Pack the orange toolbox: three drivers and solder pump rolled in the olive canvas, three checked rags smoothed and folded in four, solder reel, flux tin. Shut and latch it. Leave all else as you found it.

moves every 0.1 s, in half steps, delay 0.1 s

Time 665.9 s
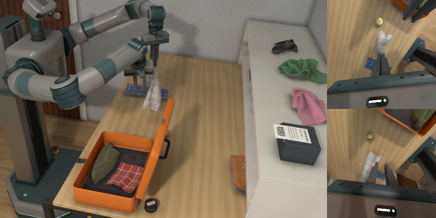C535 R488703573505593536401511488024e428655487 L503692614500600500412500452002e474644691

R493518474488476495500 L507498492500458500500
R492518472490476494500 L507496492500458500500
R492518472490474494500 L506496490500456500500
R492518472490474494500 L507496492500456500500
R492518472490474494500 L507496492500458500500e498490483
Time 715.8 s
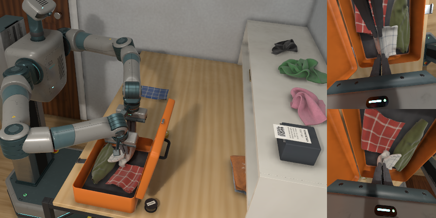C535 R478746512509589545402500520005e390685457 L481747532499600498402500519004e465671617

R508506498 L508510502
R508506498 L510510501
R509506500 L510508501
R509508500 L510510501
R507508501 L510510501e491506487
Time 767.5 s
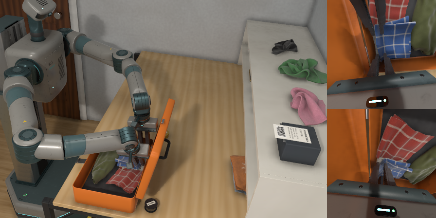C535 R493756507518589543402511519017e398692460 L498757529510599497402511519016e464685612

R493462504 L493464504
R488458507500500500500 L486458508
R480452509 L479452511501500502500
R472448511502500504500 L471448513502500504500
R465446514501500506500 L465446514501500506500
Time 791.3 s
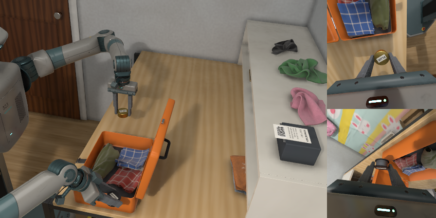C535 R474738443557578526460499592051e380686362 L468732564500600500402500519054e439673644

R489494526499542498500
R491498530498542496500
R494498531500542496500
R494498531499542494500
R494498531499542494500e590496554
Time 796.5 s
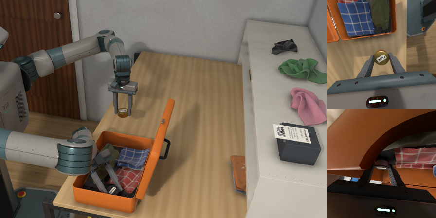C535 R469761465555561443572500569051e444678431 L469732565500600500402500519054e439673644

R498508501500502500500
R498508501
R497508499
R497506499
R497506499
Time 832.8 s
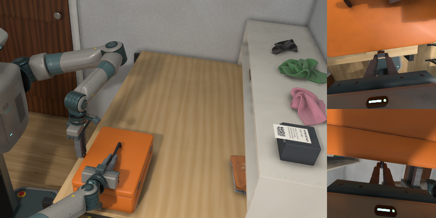C535 R466733491519522596402500520012e392703369 L430746506500600500481500402028e456664586

L516496500
L516496500
L513498500
L510498501
hold
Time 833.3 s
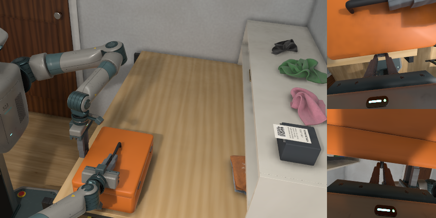C535 R466733491519522596402500520012e392703369 L432745506500600500481500402028e456664586

L508498502
R496498497498500501500
L507498501
hold
hold
L498498501500500500500
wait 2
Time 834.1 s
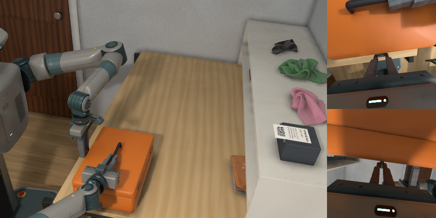C535 R466733490519522596402500520012e392703369 L433745506499600500480500402028e456664586

hold
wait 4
L498498501500500500518
hold
hold
hold
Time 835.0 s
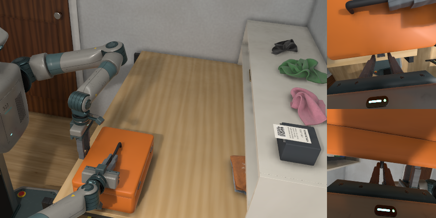C535 R466733490519522596402500520012e392703369 L433745506499600500480500402046e456664586

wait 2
L499496503499500498500
L497494504501498497500
L488490507
L477486508501498497500
L466482509
L461478512499500498500
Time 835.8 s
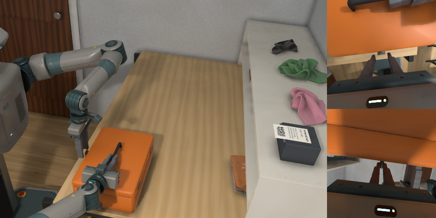C535 R466733490519522596402499520012e392703369 L429743507501600500481500402046e456662586

L456476515
L454474516
L456472515
L457474514
L468478513
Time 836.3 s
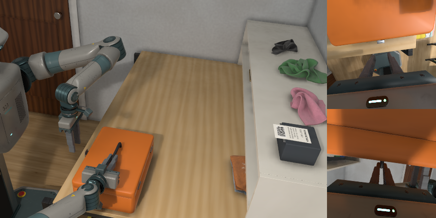C535 R466733490519522596402499520012e392703369 L420737510502600500481500402046e454656585

L476486511
L487492505
hold
hold
hold
hold
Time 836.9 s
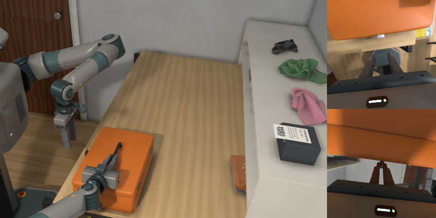C535 R466733490519522596402499520012e392703369 L418736511501600500481500402046e454655585

hold
hold
R495496498
R495494498
hold
R495492498
hold
R497490499
R496498502
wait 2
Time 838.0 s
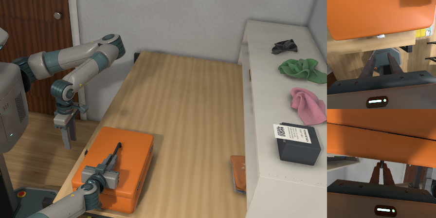C535 R466732490519523595402499520012e391702368 L418736510501600500481500402046e454655585

hold
hold
hold
R498496501500500500530
hold
hold
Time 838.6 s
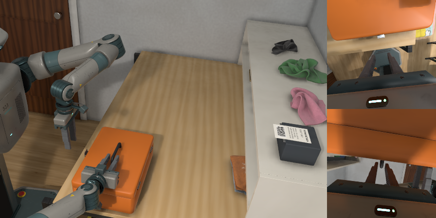C535 R466732490519523595402500520042e391702368 L418736510501600500481500402046e454655585

hold
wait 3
R497496499 L497496504500500500534
R496494493 L497494506
R493488483 L497488511
R492484472 L495482516
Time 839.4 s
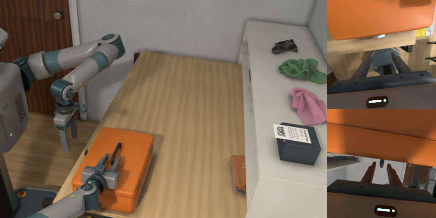C535 R465732489519523595402500520042e390702368 L418736511501600500481500402080e454655586

R490480465 L495476521
R489478458 L494472523
R488476452498500501500 L495470528499500503500
R487474446 L496470534
R485472438494500501500 L499470544
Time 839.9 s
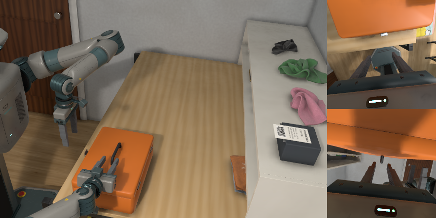C535 R464728480519523595402499520042e383699364 L417731515501600500481500402080e452652593

R481472431491498500500 L501468552
R479472423488498502500 L501468556
R477472419488498502500 L501468561
R479472418488500502500e452468483 L501468561
R479472418488500502500 L501466561
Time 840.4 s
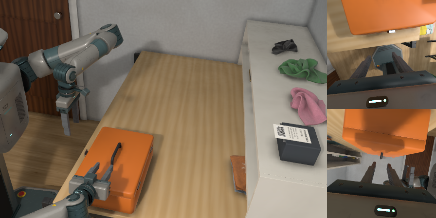C535 R459722462519531593402500520042e372693360 L418723528500600499481499402080e449649607

R479472418488500502500 L501466561
R480472420488498502500 L501466561
R480474425488498502500 L502470558
R482476433488500502500 L502474551
R485482451 L501480540
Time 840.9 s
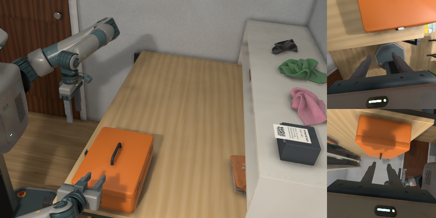C535 R455716444518540590402500519042e362689357 L418717540500600499481499402080e443648622

R489488467494500501500 L499484528
R494494485
R497496495 L499496507
hold
hold
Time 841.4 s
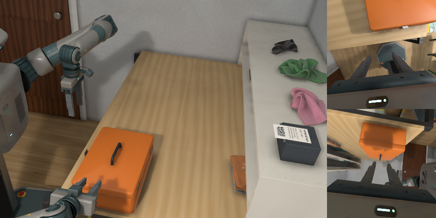C535 R454715440518542589402500519042e360689357 L419715544500600500481500402080e441648625

hold
hold
hold
hold
hold
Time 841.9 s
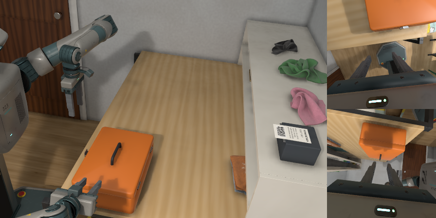C535 R454715440518542589402500519042e360689357 L419715544500600500481500402080e441648625

hold
hold
hold
hold
hold
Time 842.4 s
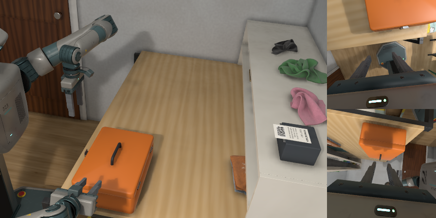C535 R454715440518542589402500519042e360689357 L419715544500600500481500402080e441648625

done
